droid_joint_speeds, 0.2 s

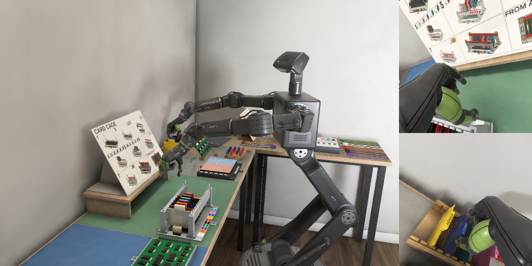R joints 83 46 -91 66 -118 55 -133, 662 -363 105, 0 0 -100, 96 -29 0, 20, tips 15 22 124, 15 70 125, 6 44 69, -10 40 61, -21 40 56. L joints 100 49 -112 86 63 -54 64, 616 315 134, 2 1 -100, -97 -24 -2, 39, tips 15 -9 124, 15 -83 125, 7 -43 74, -10 -40 66, -22 -39 60. Torso joints 407. Base. Camera 480 1730 702, 1 -97 -26, -100 -1 2

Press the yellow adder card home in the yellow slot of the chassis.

[0.01, 0.00, 0.00, 0.01, 0.01, 0.01, -0.01, 0.94, 0.000, 0.000, 0.000, 0.000, 0.000, 0.000, 0.000, 0.000, -0.009, 0.000, -0.001, -0.009, 0.000, 0.005, -0.005, 0.00, -0.01, 0.00, 0.00, 0.00, -0.01, 0.01, 0.59, 0.000, 0.000, 0.000, 0.000, 0.000, 0.000, 0.000, 0.000, 0.000, 0.000, 0.000, 0.000, 0.000, 0.000, 0.000, 0.000, 0.000, 0.000, 0.00]
